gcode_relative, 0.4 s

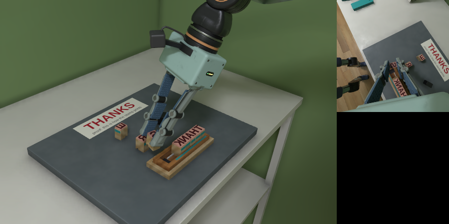R 566 24 116, 8 41 -91, 99 7 12, 23. Camera 122 300 493, 70 -48 -54, -54 -84 6

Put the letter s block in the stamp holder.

G91 G1 X-8.1 Y-34.8 Z-3.5 A0.1 B-2.9 C12.2 S0.2
